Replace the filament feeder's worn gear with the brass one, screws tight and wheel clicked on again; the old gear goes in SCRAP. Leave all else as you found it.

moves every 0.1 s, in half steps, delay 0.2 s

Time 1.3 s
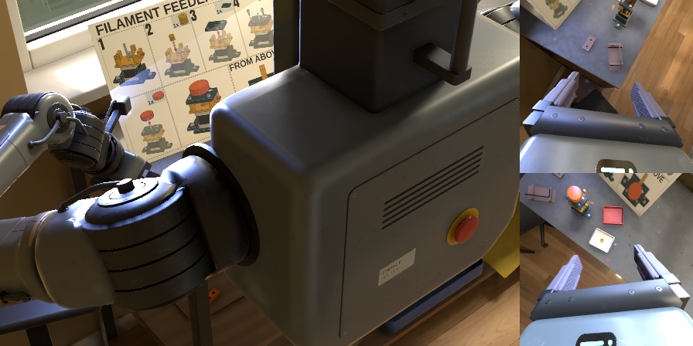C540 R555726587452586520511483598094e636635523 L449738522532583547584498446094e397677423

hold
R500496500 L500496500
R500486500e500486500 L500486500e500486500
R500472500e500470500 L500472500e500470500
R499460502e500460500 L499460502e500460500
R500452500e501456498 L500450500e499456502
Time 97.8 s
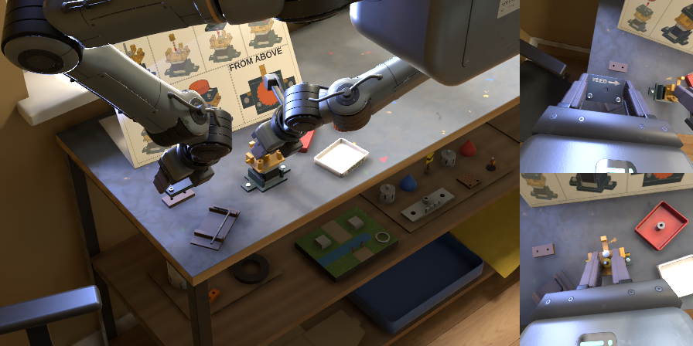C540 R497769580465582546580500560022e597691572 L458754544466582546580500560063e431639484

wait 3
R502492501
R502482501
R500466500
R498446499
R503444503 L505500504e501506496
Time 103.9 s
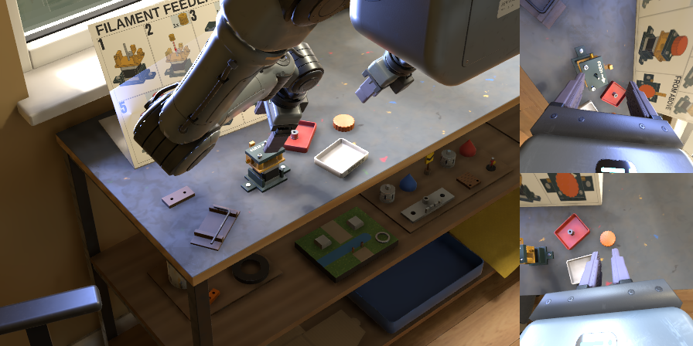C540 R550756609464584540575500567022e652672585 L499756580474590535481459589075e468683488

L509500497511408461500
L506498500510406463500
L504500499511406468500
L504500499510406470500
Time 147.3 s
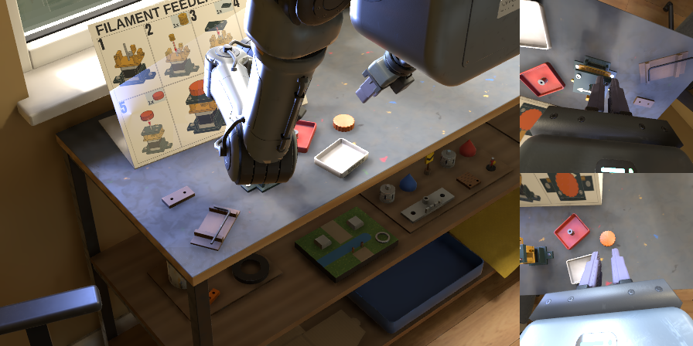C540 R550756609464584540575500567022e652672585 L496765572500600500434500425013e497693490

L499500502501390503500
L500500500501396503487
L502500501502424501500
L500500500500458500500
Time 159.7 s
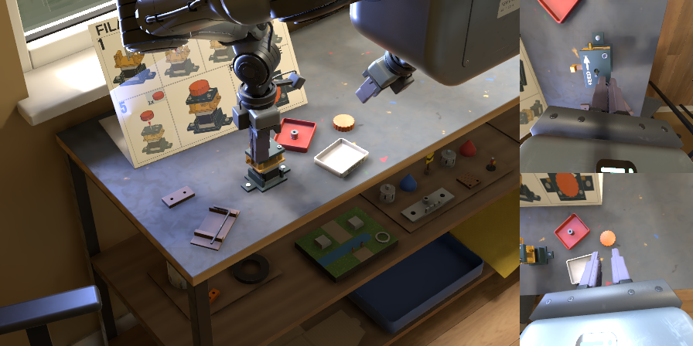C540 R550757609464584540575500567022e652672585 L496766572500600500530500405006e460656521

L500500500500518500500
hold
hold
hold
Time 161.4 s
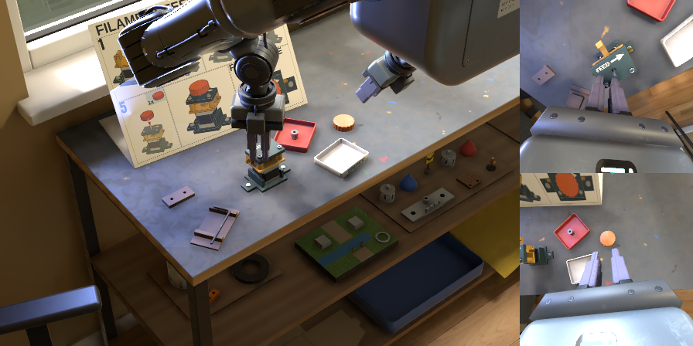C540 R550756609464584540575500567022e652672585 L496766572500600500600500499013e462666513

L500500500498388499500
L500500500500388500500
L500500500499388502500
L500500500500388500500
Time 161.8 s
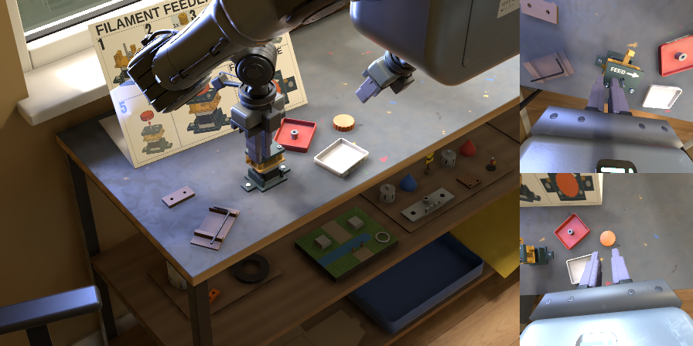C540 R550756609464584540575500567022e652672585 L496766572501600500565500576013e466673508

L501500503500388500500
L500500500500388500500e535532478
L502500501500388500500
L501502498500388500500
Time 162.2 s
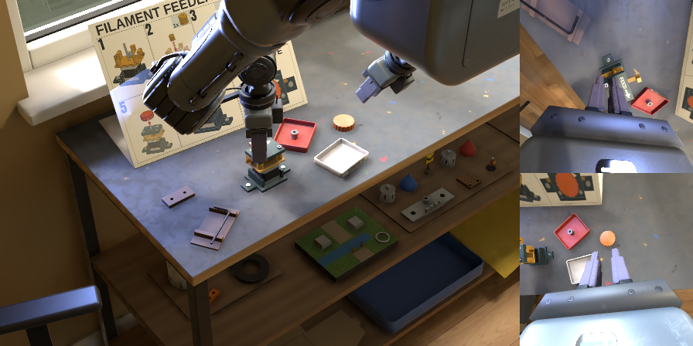C540 R550756609464584540575500567022e652672585 L495766572500600500485500599013e471679503

L500500500500388500500
L500500500500388500500
L502500501500388500500
L500502500499388502500
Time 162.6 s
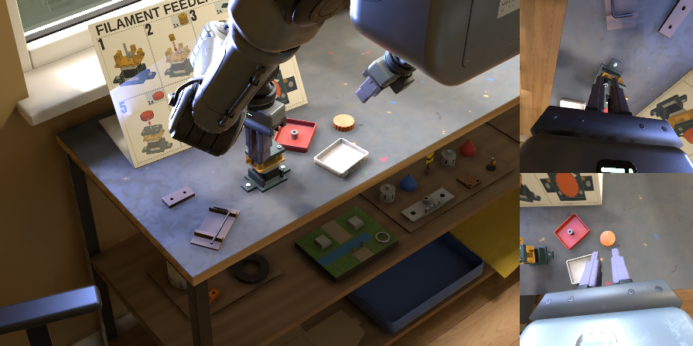C540 R550756609464584540575500567022e652672585 L495766572500600500415500553013e480685498

L500500500499388502500
L500500500500388500500
L500500500500388500500
L500500500502388501500
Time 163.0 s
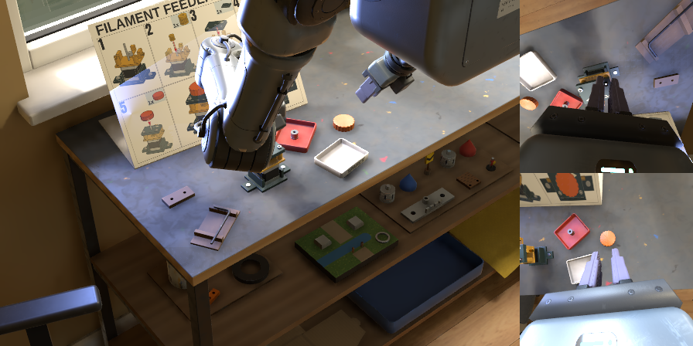C540 R550756609464584540575500567022e652672585 L496766572500600500405500469013e491691493

L500500500501390503500
L500500500499390502500
L501498503502390501500
L499500502502394501487
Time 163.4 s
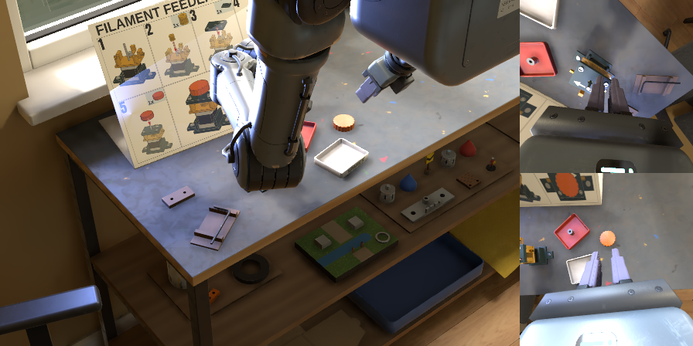C540 R550756609464584540575500567022e652672585 L496766572500600500462500408013e501694487

L500500500500424500500
L500500500499458502500
L499500502501484503500
hold
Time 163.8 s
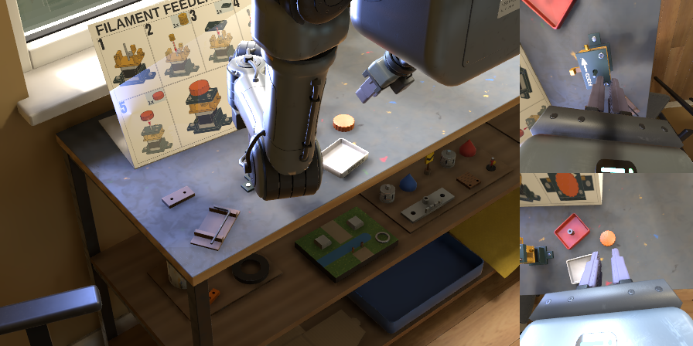C540 R550756609464584540575500567022e652672585 L496766572501600500535499406013e506695484

L499500502500500500500
hold
hold
hold
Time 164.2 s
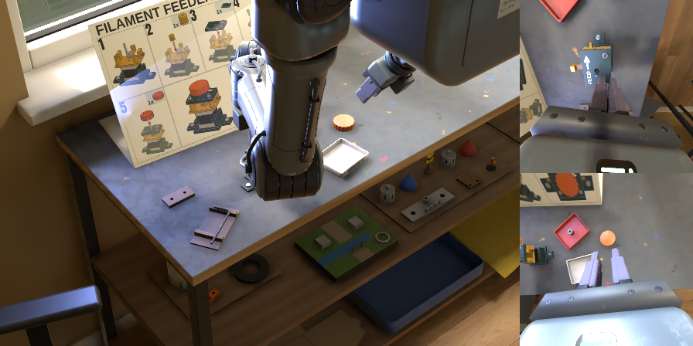C540 R550757609464584540575500567022e652672585 L496766572500600500542500409007e506695484

L499500502500524500500
L499500502500552500500
L499500502500580500500e478496509
L499500502500602500500
L499500502500612500500
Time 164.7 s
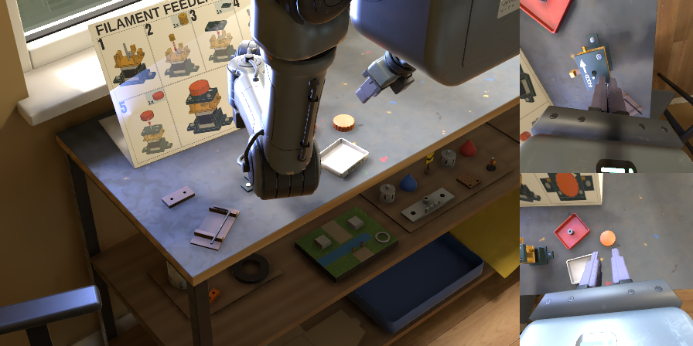C540 R550757609464584540575500567022e652672585 L496766572500600500516500401007e505695485

L500500500500614500500
L500500500500614500500e461488523
L500500500500614500500
L500500500500614500500
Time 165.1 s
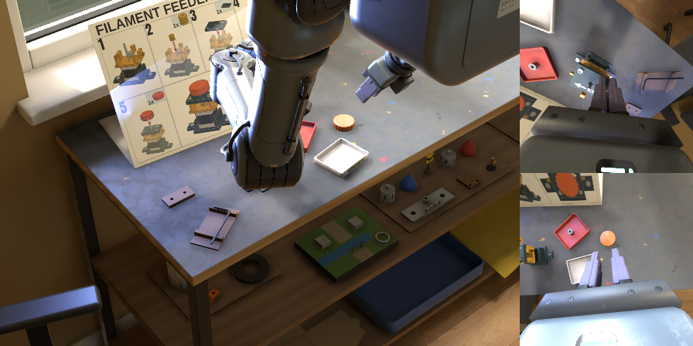C540 R550756609464584540575500567022e652672585 L496766572500600500437500422007e499694488

L500500500500614500500
L500500500500614500500
L500500500500614500500
L498500499500614500500
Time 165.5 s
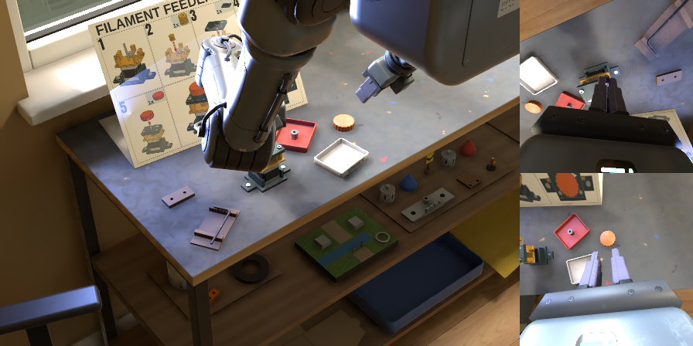C540 R550756609464584540575500567022e652672585 L496766572500600500400500497007e489690494

L498500499500614500500
L498500499500614500500
L498500499502614501500
L498500499502614501500
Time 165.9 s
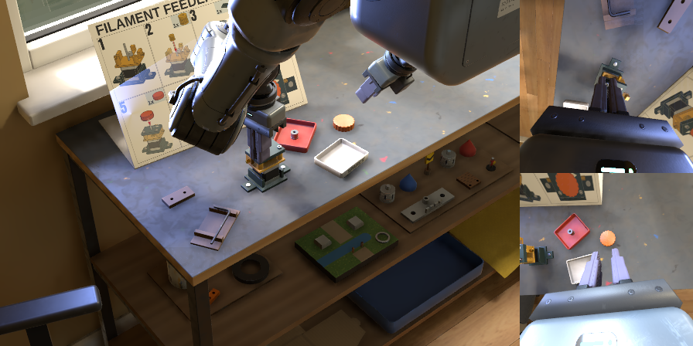C540 R550757609464584540575500567022e652672585 L496766572501600500433501574007e479684499

L497500501499614502500
L497500501499614502500
L497500501500614500500
L497500501502612501500
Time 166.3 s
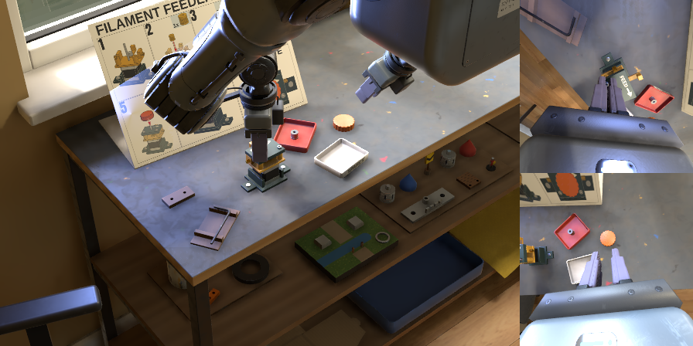C540 R550757609464584540575500567022e651672585 L496766572500600500513500599007e471678504

L497498501502612501500
L497498501502614501500
L497498501500614500500
L499498502500614500500
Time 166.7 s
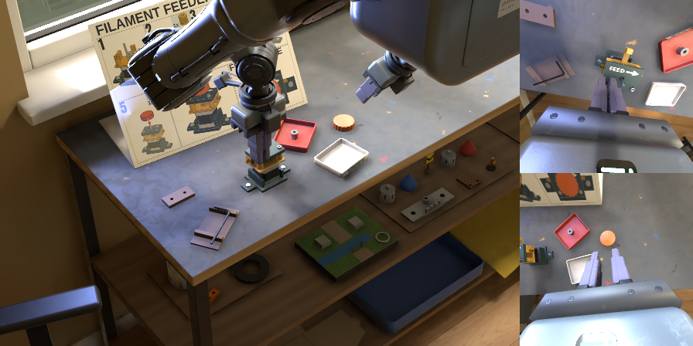C540 R550757609464584540575500567022e651672585 L496766572500600500584500555007e465672509

L499498502502614501500
L500498500502612501500
L498500499500612500500
L498500499499614502500
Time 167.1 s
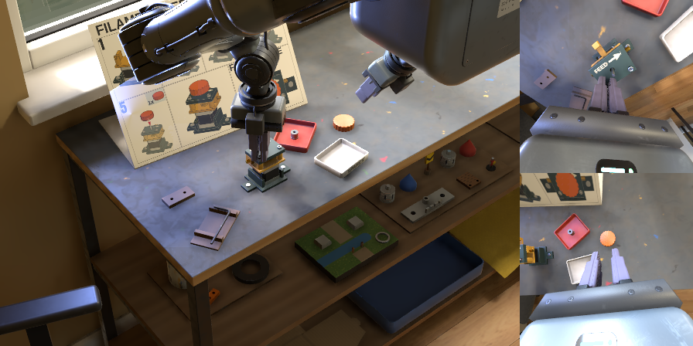C540 R550756609464584540575500567022e651672585 L496766572500600500596500471007e462665514

L498498499499614502500
L498498499500614500500
L499498502500606500510
L499498502500576500506
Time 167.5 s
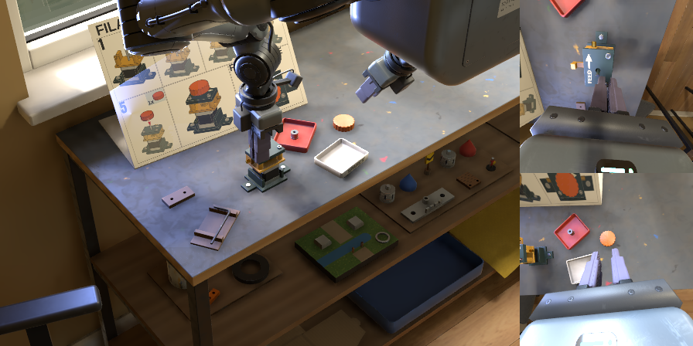C540 R550756609464584540575500567022e652672585 L496766572500600500540500408007e460658520

L500498500500544500500
L500500500500520500500
hold
L500500500
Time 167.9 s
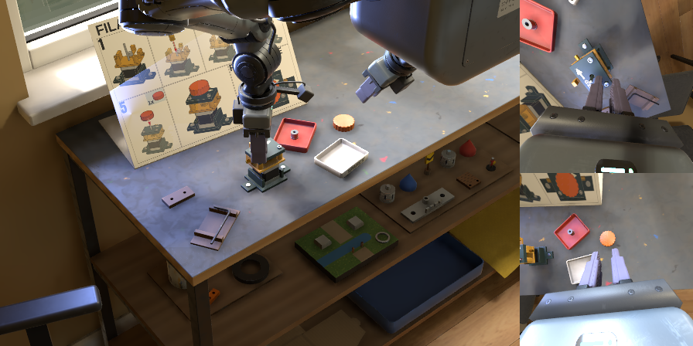C540 R550756609464584540575500567022e651672585 L495766572500600500491500400017e460652524

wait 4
L500498500
L500486500
L500474500502498501496
L496464494501492503500
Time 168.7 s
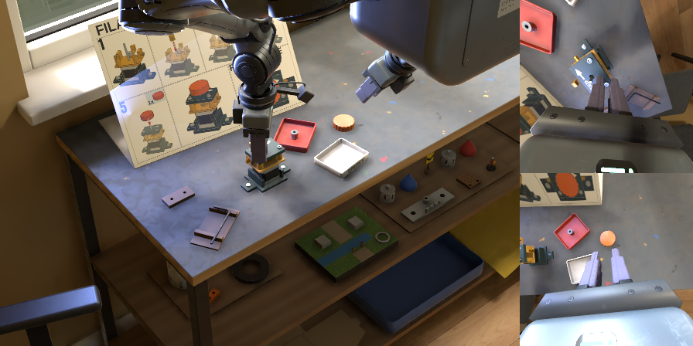C540 R550756609464584540575500567022e652672585 L496766572500600500491500400013e460652525

L494460487502482507500
L489476471508458515500
L480496451514434521500
L476506439521420526500
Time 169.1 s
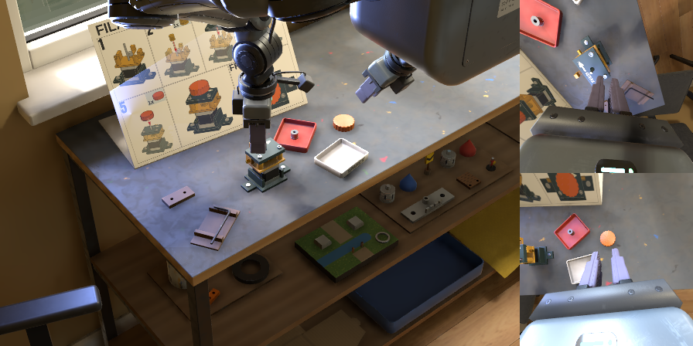C540 R550756609464584540575500567022e652672585 L495758571497600501498501400013e456648523

L473504436527414528500e494544454
L471504435534412526500
L472508434540414524500
L473520436540424520500
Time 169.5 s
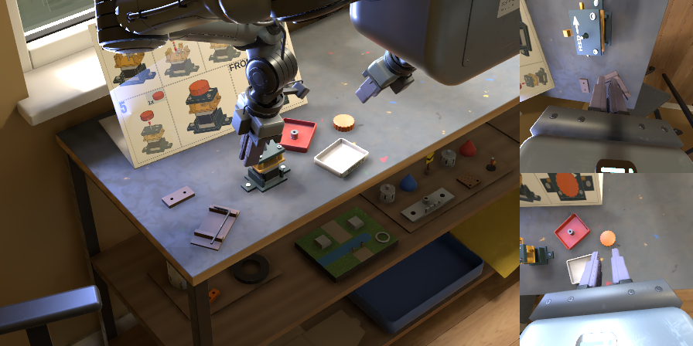C540 R550756609464584540575500567022e652672585 L490758559476597508550520416008e453655514

L477534442535440516500
L482550454522464511500
L489558469509486505500
L493544483
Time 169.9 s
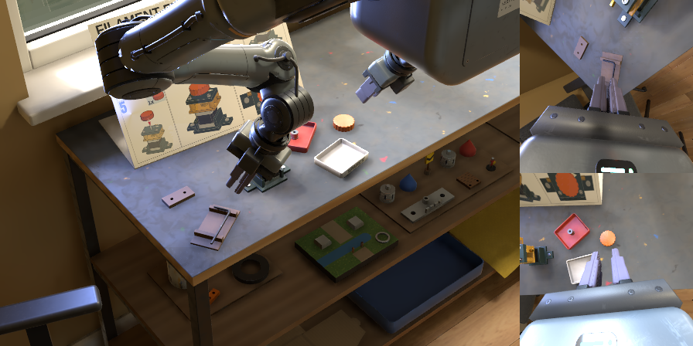C540 R550756609464584540575500567022e651672585 L484762545455588516581547465008e455666503

L499526491
L499514496
L501506498
hold
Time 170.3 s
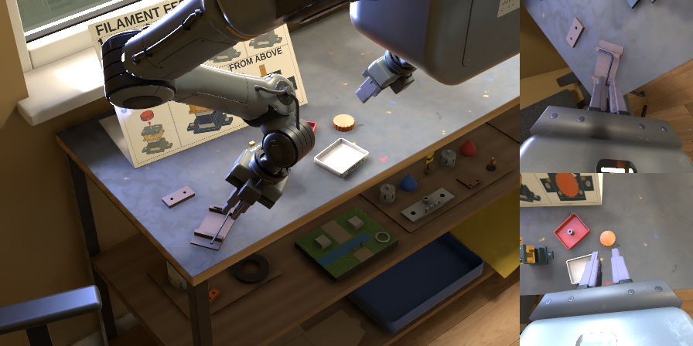C540 R550756609464584540575500567022e651672585 L482772540452586516582551472008e456667503

hold
L496508501
L491518501500502500500
L484526503500504500500
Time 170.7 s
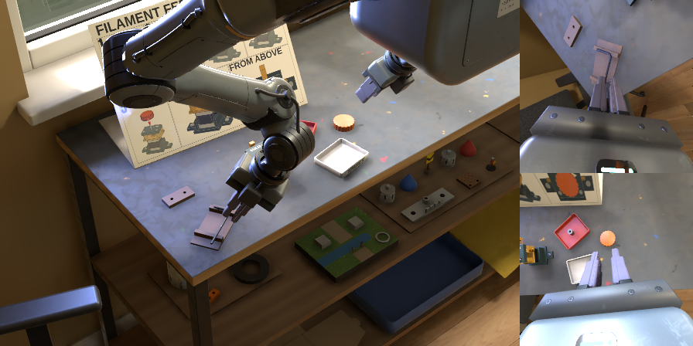C540 R550756609464584540575500567022e651672585 L482773540452586516582550472008e456667503

L481532506501504498500
L484528505
L488520504500502500500
L492516504
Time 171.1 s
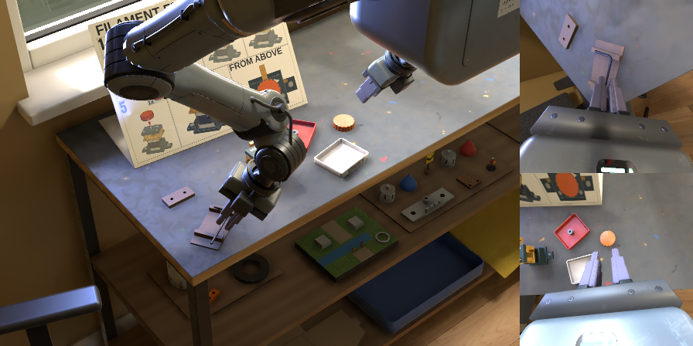C540 R550756609464584540575500567022e651672585 L479779541453587517581550470008e456665505

L495512503500500500492
L497506501
hold
L500502500
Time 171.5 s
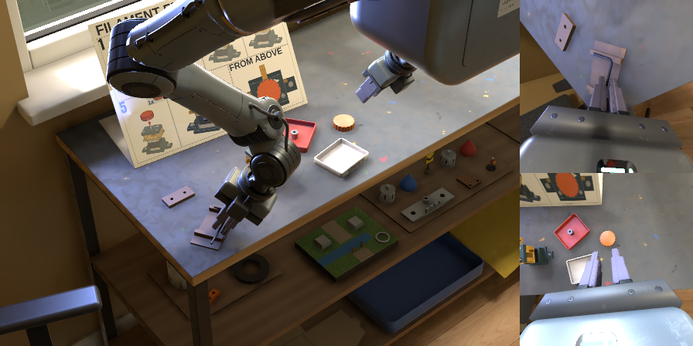C540 R550756609464584540575500567022e651672585 L477782541453586517581550470008e457665507

hold
hold
L500488500
L500474500
L503456505507492498500
